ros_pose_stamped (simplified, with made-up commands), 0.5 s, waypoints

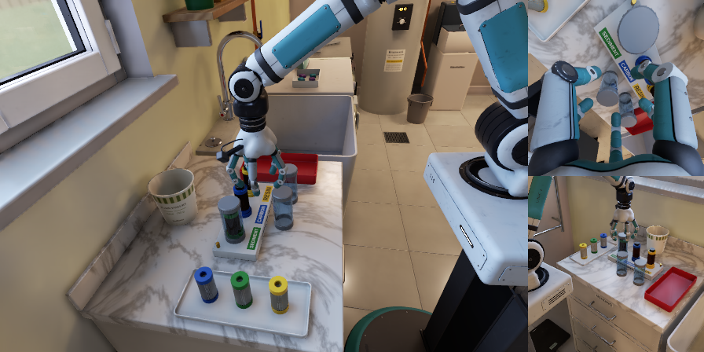R 585 -51 194, 0 0 -100, -4 -100 0, 80, tips 0 -48 146, 45 -15 146, 28 38 146, -28 39 146, -46 -15 146. Base. Camera 479 557 650, 12 -80 -59, -99 -9 -8
pose: {position: {x: 0.5846, y: -0.0514, z: 0.1937}, orientation: {x: 1.000, y: -0.022, z: -0.002, w: 0.001}}
gripper: {position: 0.0796}
thumb: {thumb_x: 0.0000, thumb_y: -0.0475, thumb_z: 0.1464}
index: {index_x: 0.0452, index_y: -0.0146, index_z: 0.1464}
middle: {middle_x: 0.0283, middle_y: 0.0385, middle_z: 0.1460}
ring: {ring_x: -0.0282, ring_y: 0.0390, ring_z: 0.1460}
little: {little_x: -0.0458, little_y: -0.0151, little_z: 0.1462}
base: {forward: 0.0000, left: 0.0000, turn_left: 0.000}

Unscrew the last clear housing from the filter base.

pose: {position: {x: 0.6391, y: -0.0169, z: 0.1934}, orientation: {x: 0.872, y: -0.490, z: 0.000, w: 0.001}}
gripper: {position: 0.0803}
thumb: {thumb_x: 0.0000, thumb_y: -0.0472, thumb_z: 0.1464}
index: {index_x: 0.0458, index_y: -0.0145, index_z: 0.1463}
middle: {middle_x: 0.0279, middle_y: 0.0390, middle_z: 0.1459}
ring: {ring_x: -0.0280, ring_y: 0.0387, ring_z: 0.1459}
little: {little_x: -0.0455, little_y: -0.0144, little_z: 0.1461}
base: {forward: -0.0001, left: 0.0000, turn_left: 0.000}
